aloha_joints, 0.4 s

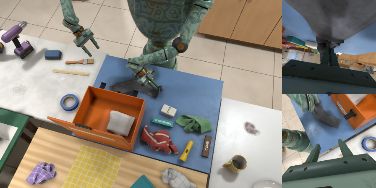R joints 82 90 -101 118 123 -54 -42, 360 -329 205, 19 54 -82, 94 -34 0, 59. L joints 45 -10 -82 54 69 -155 20, 425 77 45, 28 77 -58, -94 33 0, 4. Torso joints 410. Base. Camera 1177 200 1368, -46 -14 -88, -25 97 -2
[0.778, -0.168, -1.432, 0.946, 1.205, -2.708, 0.356, 0.04, 1.432, 1.564, -1.757, 2.067, 2.153, -0.942, -0.727, 0.54, 0.410, 0.000, 0.000, 0.000]

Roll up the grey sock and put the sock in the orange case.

[0.779, -0.173, -1.438, 0.938, 1.200, -2.694, 0.349, 0.02, 1.432, 1.565, -1.757, 2.066, 2.154, -0.942, -0.728, 0.54, 0.410, 0.000, 0.000, 0.000]
